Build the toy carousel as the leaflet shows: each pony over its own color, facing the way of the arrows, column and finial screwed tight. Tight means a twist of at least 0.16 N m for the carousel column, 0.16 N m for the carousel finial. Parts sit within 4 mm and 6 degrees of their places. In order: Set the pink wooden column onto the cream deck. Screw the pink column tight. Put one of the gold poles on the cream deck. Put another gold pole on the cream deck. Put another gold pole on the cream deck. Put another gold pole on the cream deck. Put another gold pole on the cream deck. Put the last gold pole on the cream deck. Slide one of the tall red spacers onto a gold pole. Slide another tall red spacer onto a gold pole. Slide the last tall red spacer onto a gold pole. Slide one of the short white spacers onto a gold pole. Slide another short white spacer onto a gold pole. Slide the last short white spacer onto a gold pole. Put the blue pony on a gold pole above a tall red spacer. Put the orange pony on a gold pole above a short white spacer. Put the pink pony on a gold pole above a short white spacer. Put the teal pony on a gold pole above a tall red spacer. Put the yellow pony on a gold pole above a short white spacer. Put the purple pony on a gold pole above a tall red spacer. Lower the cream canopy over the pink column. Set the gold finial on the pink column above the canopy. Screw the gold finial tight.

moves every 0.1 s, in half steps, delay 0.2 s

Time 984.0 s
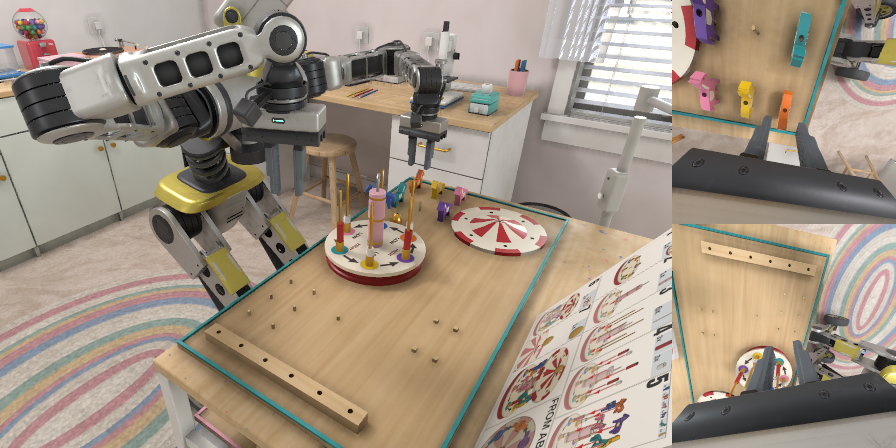C530 R485574404500600500402500520026e417537391 L558613524500600500419500559034e546558595

L500498498
hold
hold
hold
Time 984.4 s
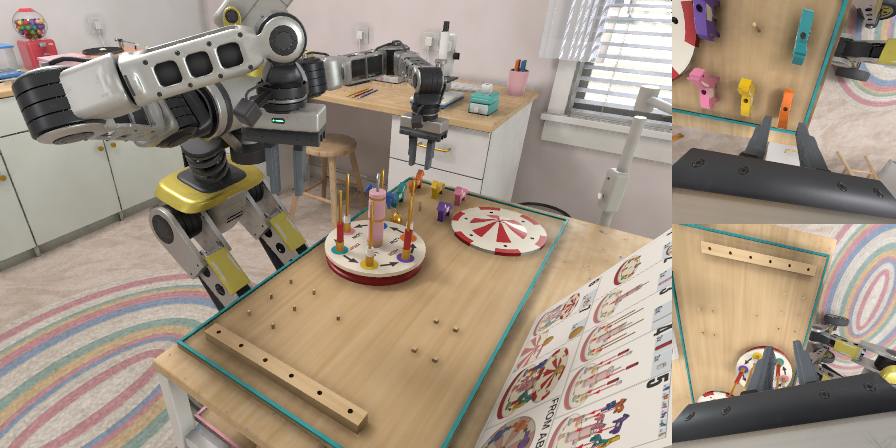C530 R485574404500600500402500521026e417537391 L558613525500600500419500559034e546558596

L500524500
L500544500500498500500
L500544500
L502532500
L500516500
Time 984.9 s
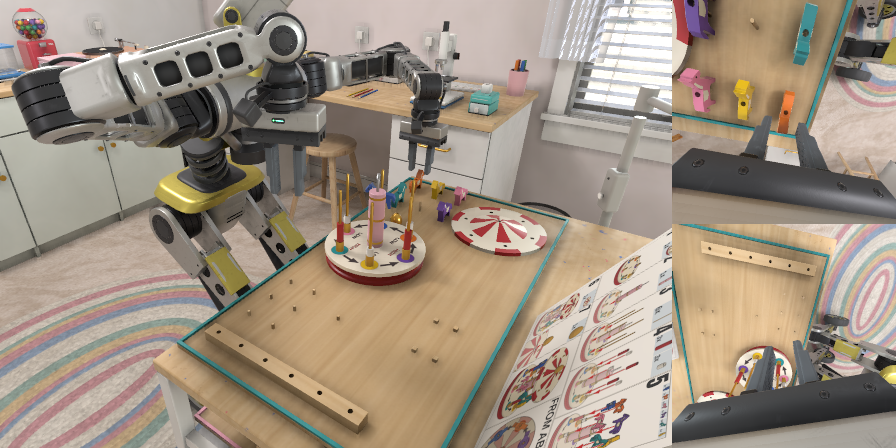C530 R485574404500600500402500520026e417537391 L558618525500600500419500558034e546560595

L500504500
L500500500
L500500500500500500474
hold
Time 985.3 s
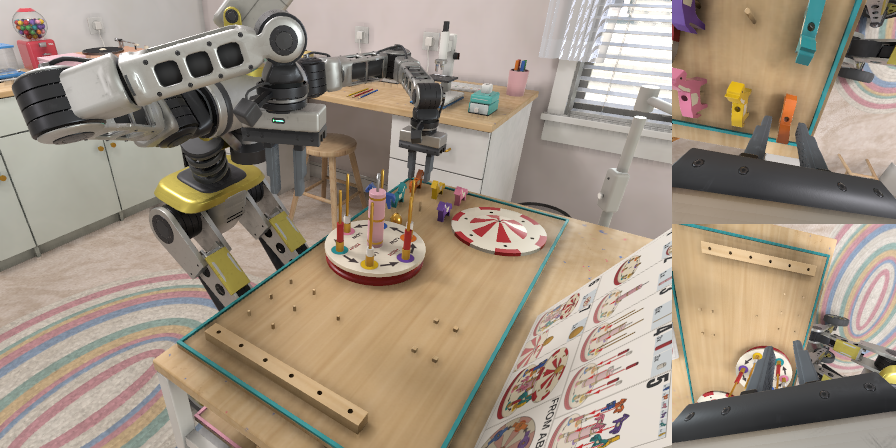C530 R485574404500600500402500520026e417537391 L558622524500600500419500558034e546561595

hold
hold
hold
L500500500500500500495
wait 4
L500478500
L500456498
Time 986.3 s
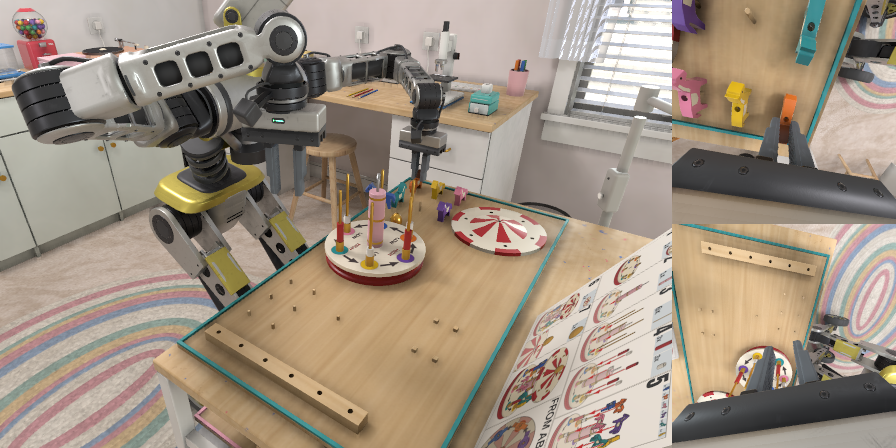C530 R485574404500600500402500520026e417537391 L558622524500600500418500558013e546561595

L500442488500496500500
L503436472500490500500e516476472
L505444444500480500500e529466446
L507456420500472500500e537468424
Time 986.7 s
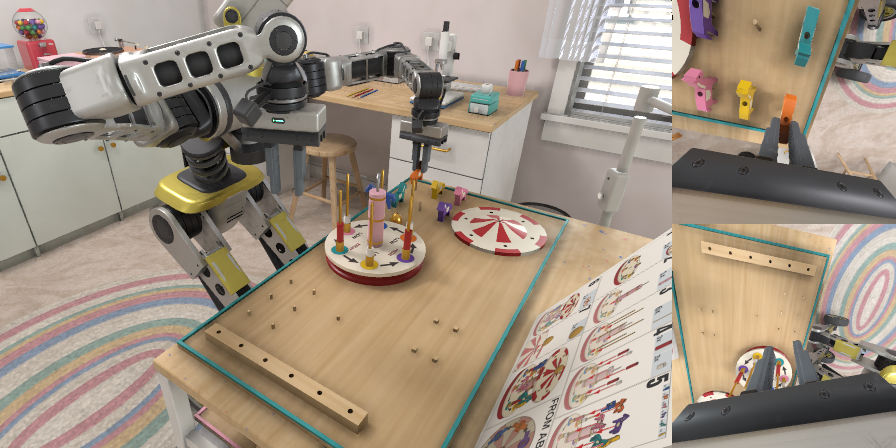C530 R485574404500600500402500520026e417537391 L558614523500600500418500557013e547559595

L507464410500468500500
L506464407500468500500
L502462407500468500500
L498462408498468500500
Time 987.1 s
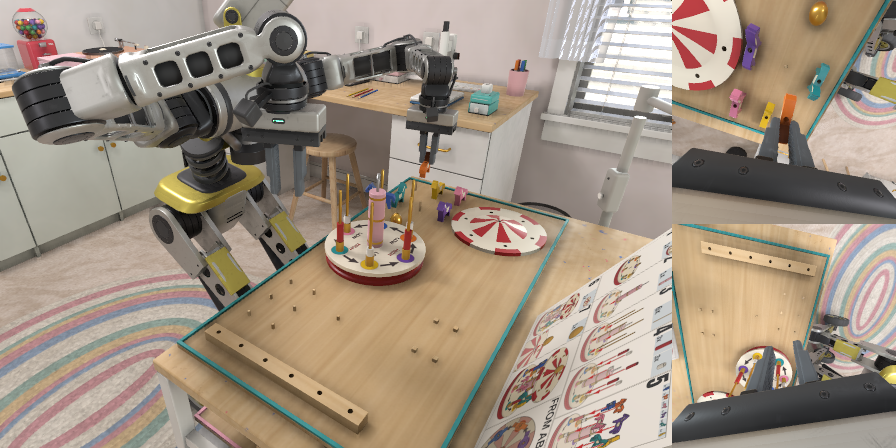C530 R485574404500600500402500521026e417538391 L560603508500600501409500540013e554552580

L489462410498466500500
L482462413498466500500
L472462413500468500500e494468417
L465462416500468498500e486464416
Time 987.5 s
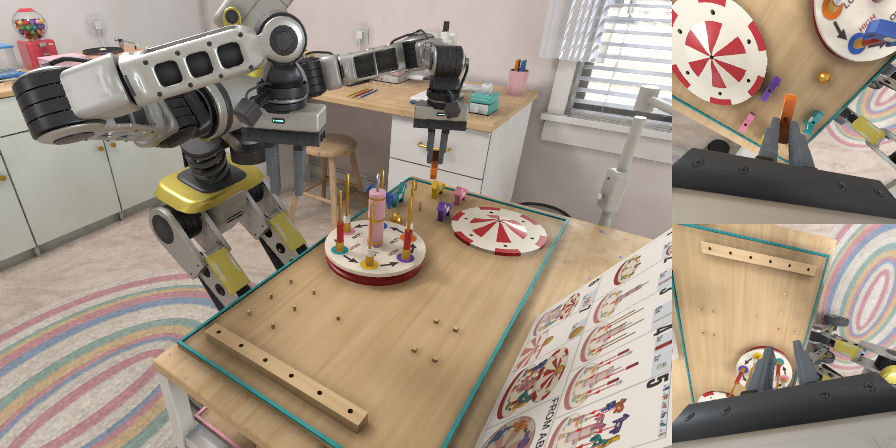C530 R485574404500600500402500520026e417538391 L559595488500600500401499516013e558547559

L459464419500468498500e481470417
L456464420498468500500e477474420
L458464425498470500500e472474425
L460468431500472500500e469478431
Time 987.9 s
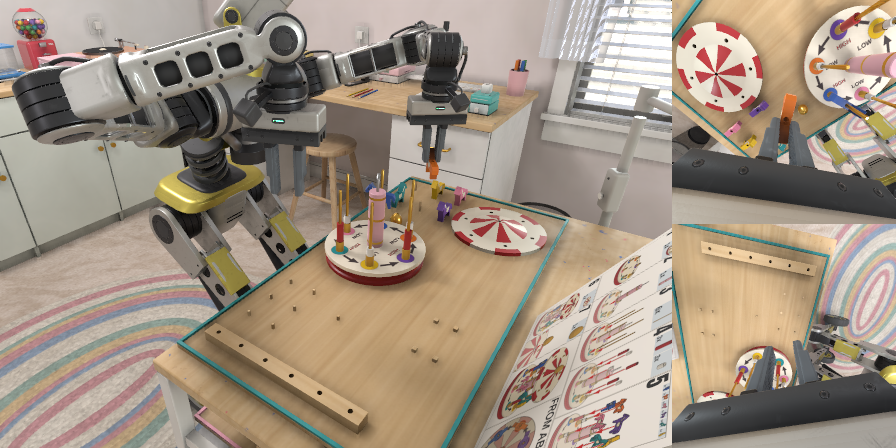C530 R485574404500600500402500520026e417537391 L552587469500600501400500492013e555540540

L471478450500480500500
L483486470498488500500
L492492486
L497496493500498502500
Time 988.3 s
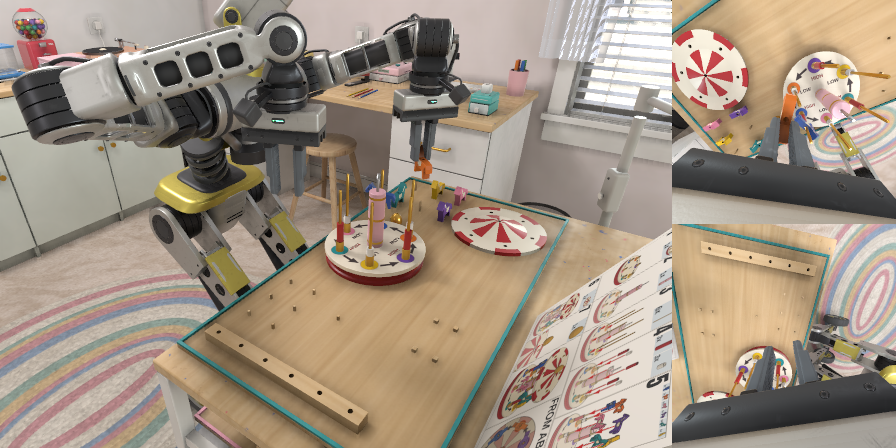C530 R485574404500600500402500520026e417537391 L544580455500600501404500472013e549535525

L499500496
L498500498500500500500
L500500500
hold
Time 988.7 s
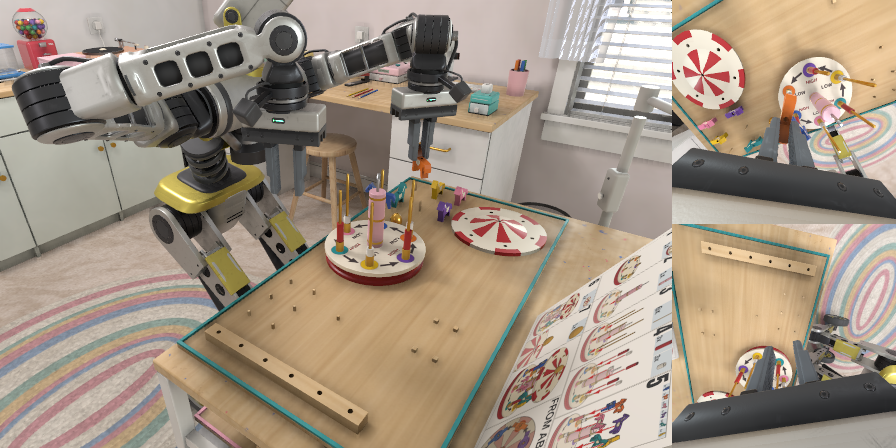C530 R485574404500600500402500520026e417537391 L543579453499600500405499469013e548535523

hold
hold
L494510499
L488518498
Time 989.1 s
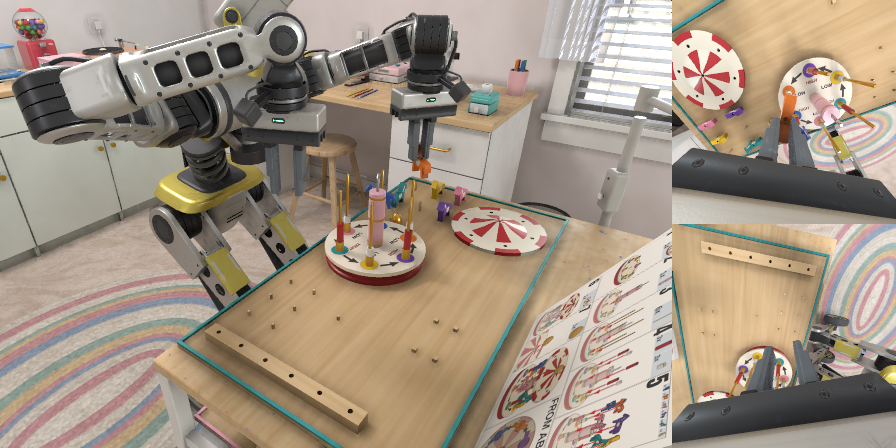C530 R485574404500600500402500520026e417538391 L543579453500600500405500469013e548535523

L489516496
L491512496
L494512499
L498514500
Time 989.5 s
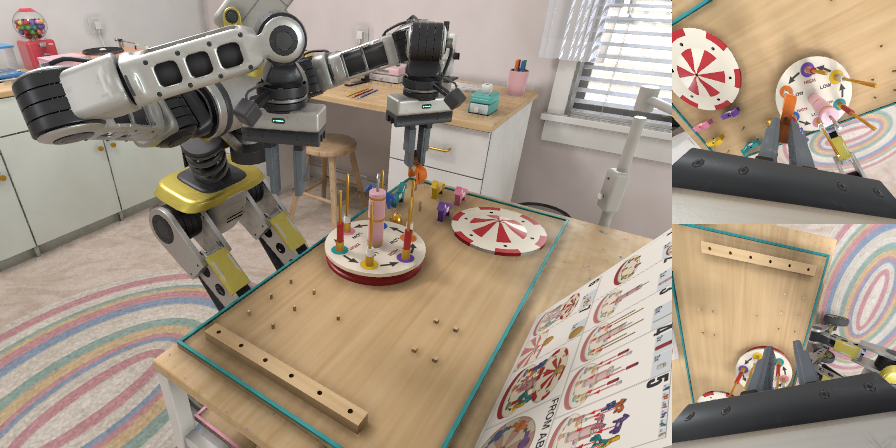C530 R485574404500600500402500521026e417538391 L541582452500600500405500469013e548536523

L500518500
L500520500
L502512500
L502504500
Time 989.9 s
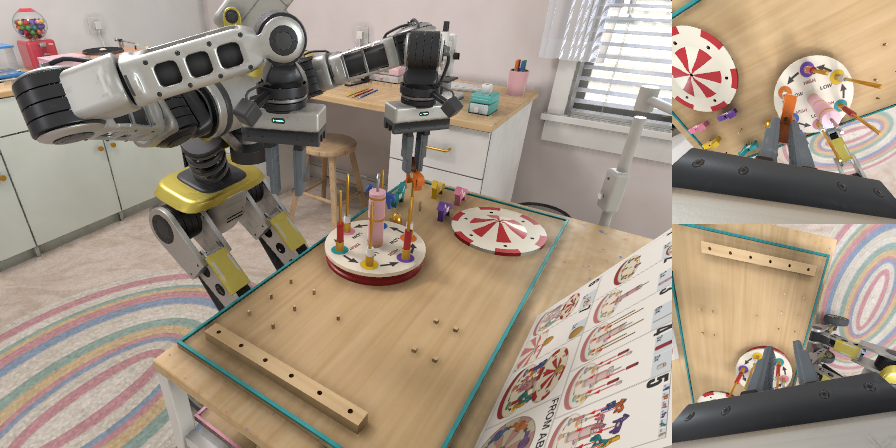C530 R485574404500600500402500520026e417538391 L540586452500600500405500469013e549538523

hold
hold
L500508500
L500518500
L500534500
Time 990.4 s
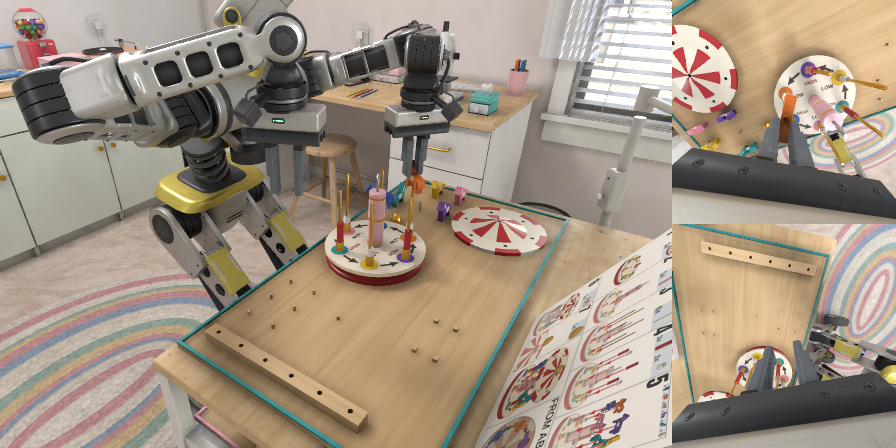C530 R485574404500600500402500520026e417538391 L540587452500600500405500469013e549539523

L500546500e507516505
L500564500e508522502
L498572500
L500560500
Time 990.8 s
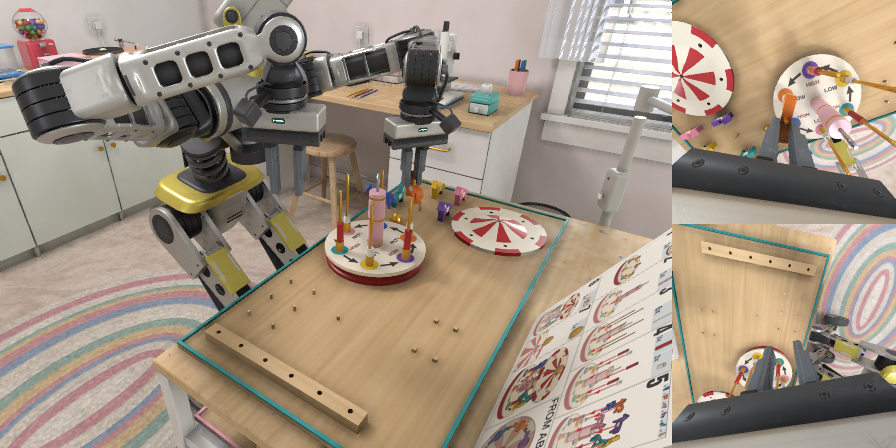C530 R485574404500600500402500520026e417537391 L540594452500600500405500469013e550541523

L500540500
L500526500
L500520500
hold
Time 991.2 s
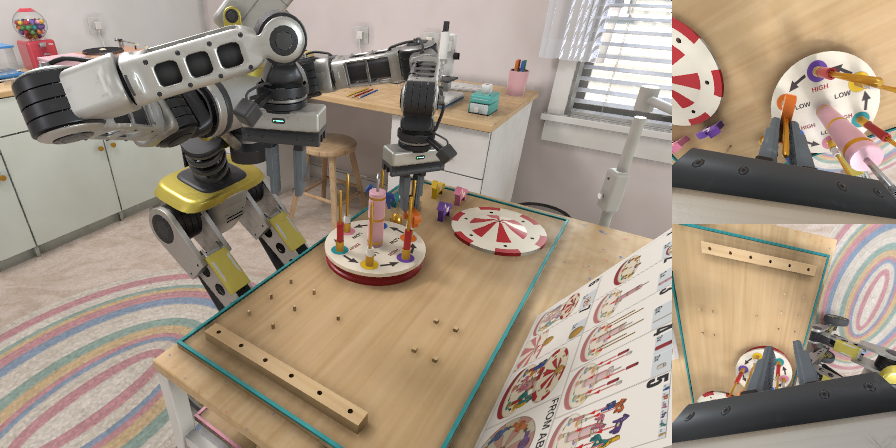C530 R485574404500600500402500520026e417537391 L540606452500600500405500469013e552547523

L500504500
hold
hold
hold
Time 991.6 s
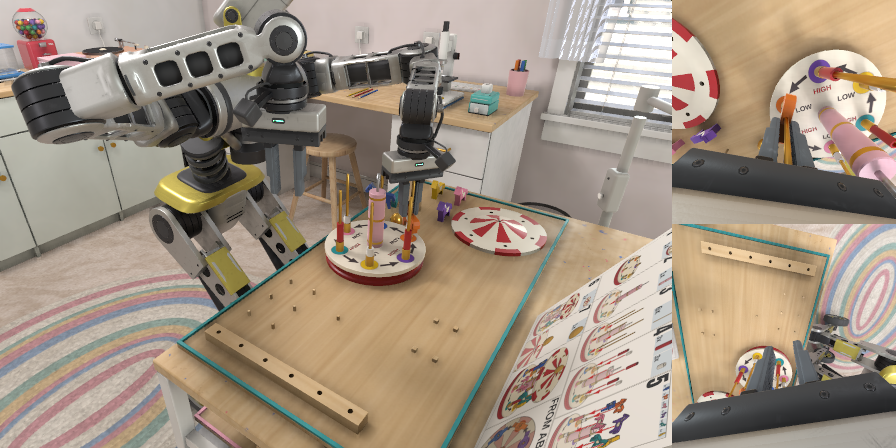C530 R485574404500600500402500520026e417537391 L540609452500600500405500469013e552549523

L500500500500500500513
hold
hold
hold
L502488502
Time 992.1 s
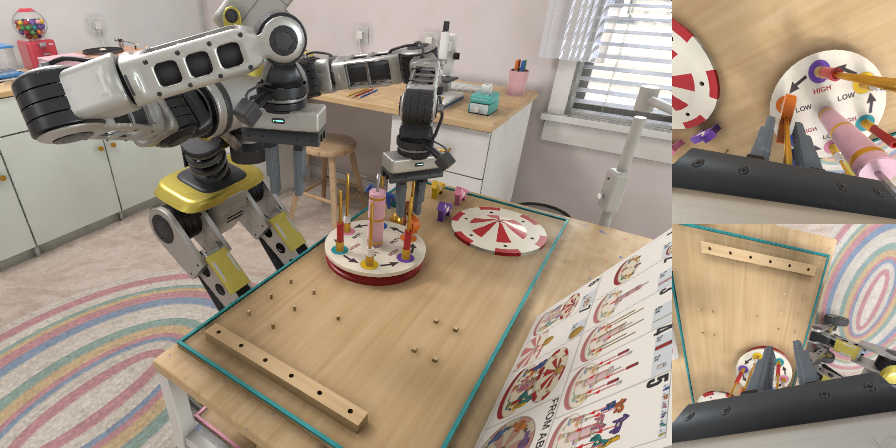C530 R485574404500600500402500520026e417537391 L540609452500600500405500469026e552549523

L503464505500502500500
L511448514500508500500
L524448531500518500500e507474536
L538470548500526500500e514484552
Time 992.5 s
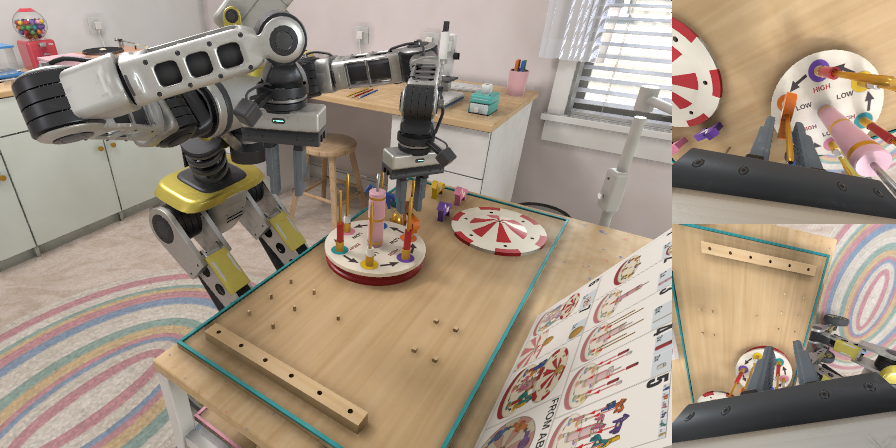C530 R485574404500600500402500520026e417537391 L541605452500600500405500470026e552547523

L548496558500530500500e521502561
L551516563500534500508e522514565
L551524565500534500500e518516565
L553524565500534500500
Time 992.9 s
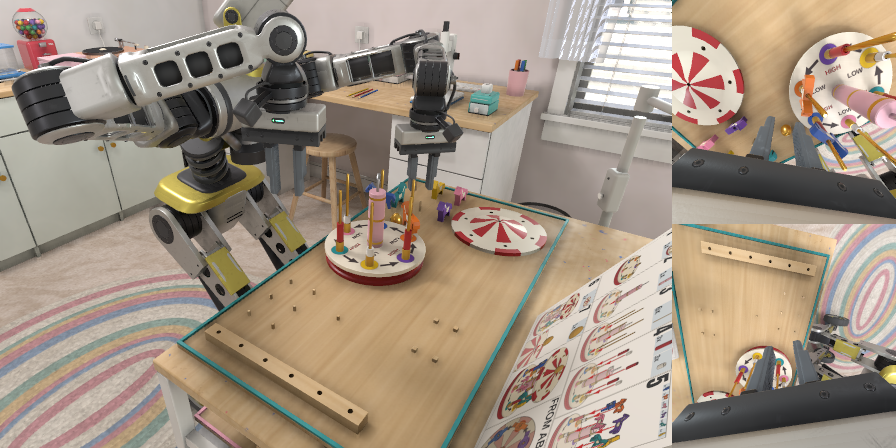C530 R485574404500600500402500520026e417537391 L548599462500600500401500487026e555544534

L553522563500536500500
L553522563500536500500
L551524565502534500500
L551524565502534498500
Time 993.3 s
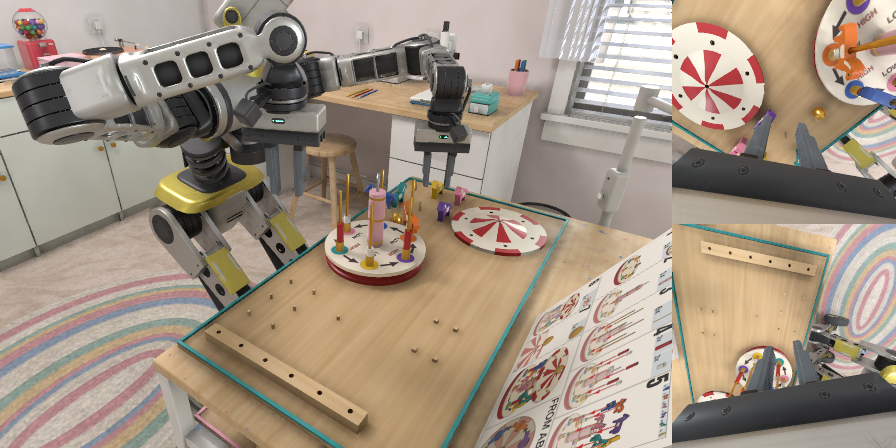C530 R485574404500600500402500520026e417538391 L560604476500600499401500513034e558549548

L551524563500534498500e498510553
L551524563500534500500
L549520561500532500500
L539518550500526500500
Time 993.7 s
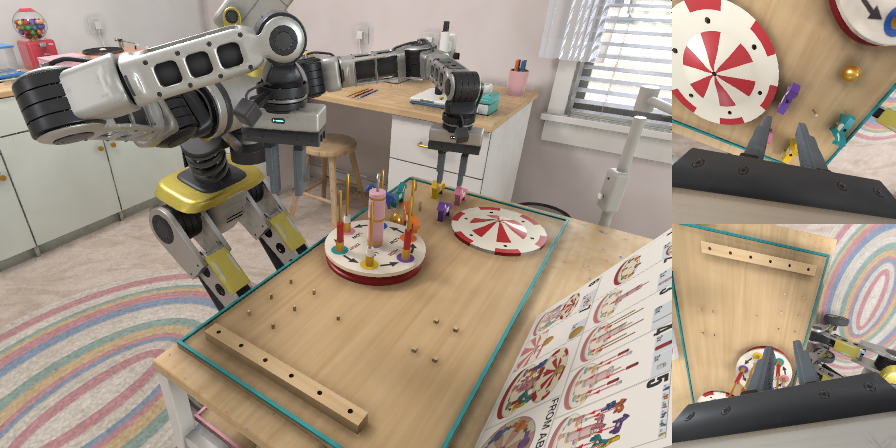C530 R485574404500600500402500520026e417538391 L571609490500600500408500539034e558552561

L528512534500518500500
L515506517500510498500
L505502507500504498500
hold
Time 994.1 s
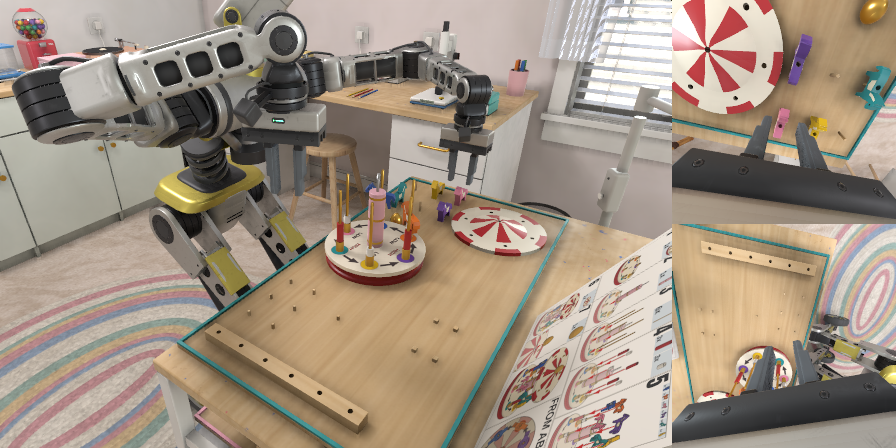C530 R485574404500600500402500520026e417538391 L579613501500600500417500556034e557555570

L500500500
hold
hold
L502522500
L502542500502502502500
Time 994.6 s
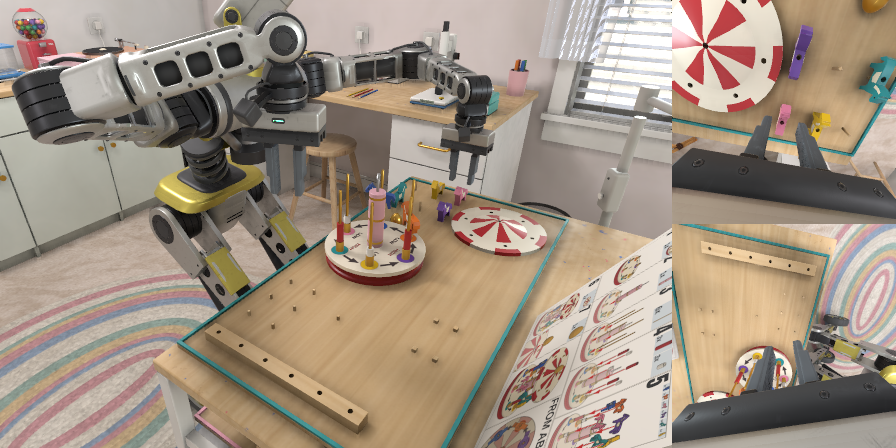C530 R485574404500600500402500521026e417538391 L580613502500600500418501557034e557555571

L502542500
L500530500500502500500
L498516500
L500506500
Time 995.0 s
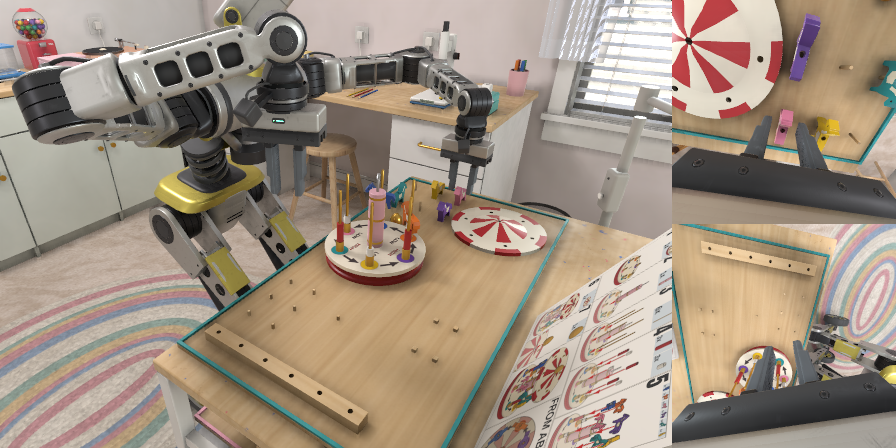C530 R485574404500600500402500520026e417538391 L580620502499600500419499558034e557558570

hold
L500500500500500500474
hold
hold
hold
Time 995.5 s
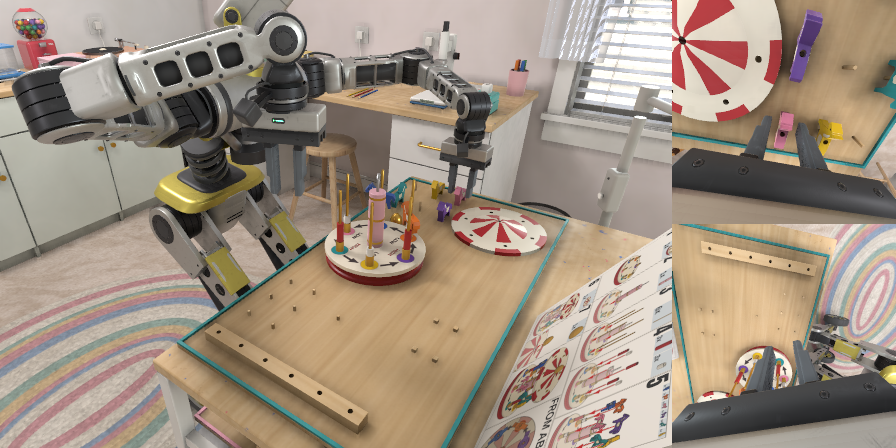C530 R485574404500600500402500520026e417538391 L580622502500600500419500559029e558559570

hold
L500500500500500500495
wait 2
L500476500
L498452500e497474504
L483436493
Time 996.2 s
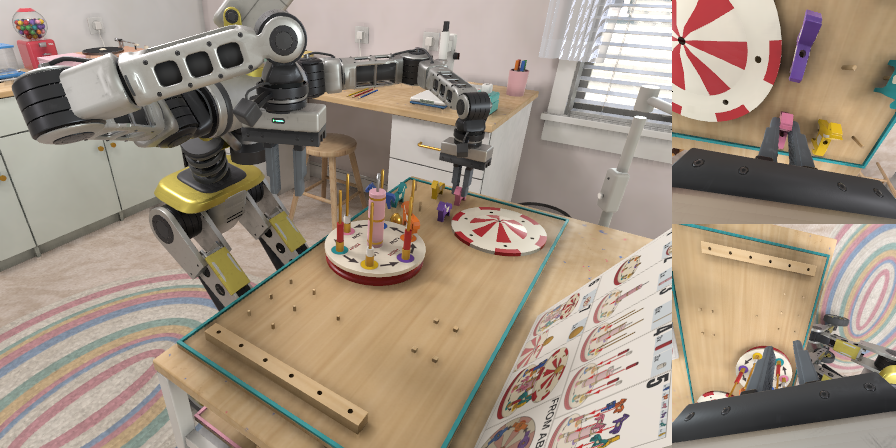C530 R485574404500600500402500520026e417538391 L580622502499600500419499559013e558559570

L464434487
L437442476500502500500
L417452468500504500500
L407458466
